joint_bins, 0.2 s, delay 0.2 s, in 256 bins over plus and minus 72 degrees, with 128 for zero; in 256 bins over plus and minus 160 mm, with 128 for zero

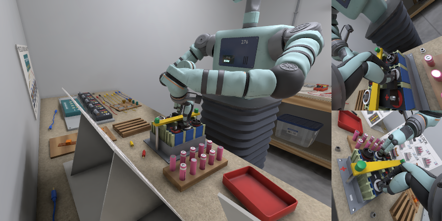R joints 35 35 -50 129 58 -104 77, 364 -53 123, 0 0 -100, 87 50 0, 4, tips 13 27 105, 13 51 106, 5 36 62. L joints 64 28 -58 73 142 -118 -58, 417 53 122, 0 -1 -100, 88 47 -1, 4, tips 13 -27 104, 13 -51 106, 5 -37 62. Torso joints 352. Base. Camera 822 482 378, -54 -77 -34, -82 57 2

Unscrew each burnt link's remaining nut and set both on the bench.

131 136 129 124 140 153 89 0 128 135 125 129 122 125 128 128 127 121 135 133 141 113 150 144 0 128 128 128 128 128 128 128 128 126 128 128 128 128
